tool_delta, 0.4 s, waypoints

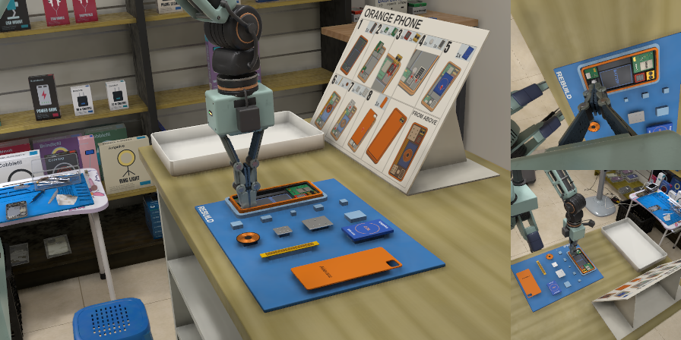R -42 435 995, 1 100 0, 94 -1 33, 0. Camera 467, -2 36 93, 100 7 0

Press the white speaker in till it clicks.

R500500502500500500500
